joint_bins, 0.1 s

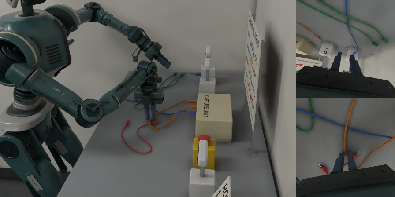R joints 49 -2 -56 78 38 -106 154, 457 39 870, 3 -1 -100, 99 -10 3, 13. L joints 60 86 -77 120 42 -42 55, 487 386 967, 72 -1 -69, 1 100 0, 26. Torso joints 428. Base. Camera 704 -1265 1587, -17 89 -43, 98 17 -5

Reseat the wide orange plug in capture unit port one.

128 128 128 128 128 128 128 31 128 128 128 128 128 128 128 60 128 128 128 128
